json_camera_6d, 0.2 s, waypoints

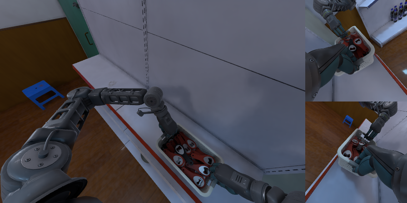R 252 317 412, 0 61 79, -70 -57 43, 0, tips 15 41 124, 21 53 126, 5 51 125, -12 55 121. L 66 167 532, 0 61 79, -70 -57 43, 0, tips 15 -43 123, 20 -53 124, 2 -47 124, -12 -55 120. Base. Head 46 52. Camera 1480, 0 -61 -79
{"right": {"position": [0.252, 0.317, 0.412], "rotation": [-0.713, 0.554, -0.429, -0.701, -0.566, 0.434], "gripper": 0.000, "thumb": [0.015, 0.041, 0.124], "index": [0.021, 0.053, 0.126], "middle": [0.005, 0.051, 0.125], "ring": [-0.012, 0.055, 0.121]}, "left": {"position": [0.066, 0.167, 0.532], "rotation": [-0.717, 0.552, -0.425, -0.697, -0.571, 0.434], "gripper": 0.000, "thumb": [0.015, -0.043, 0.123], "index": [0.020, -0.053, 0.124], "middle": [0.002, -0.047, 0.124], "ring": [-0.012, -0.055, 0.120]}, "base": [0.000, 0.000, 0.000], "head": [0.797, 0.909]}

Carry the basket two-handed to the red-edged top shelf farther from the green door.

{"right": {"position": [0.255, 0.313, 0.411], "rotation": [-0.713, 0.555, -0.429, -0.701, -0.566, 0.433], "gripper": 0.000, "thumb": [0.021, 0.077, 0.104], "index": [0.018, 0.023, 0.109], "middle": [0.005, 0.047, 0.123], "ring": [-0.012, 0.050, 0.119]}, "left": {"position": [0.069, 0.164, 0.532], "rotation": [-0.715, 0.555, -0.425, -0.699, -0.569, 0.433], "gripper": 0.000, "thumb": [0.019, -0.077, 0.103], "index": [0.019, -0.031, 0.113], "middle": [0.005, -0.038, 0.119], "ring": [-0.011, -0.050, 0.118]}, "base": [0.000, 0.000, 0.000], "head": [0.796, 0.909]}
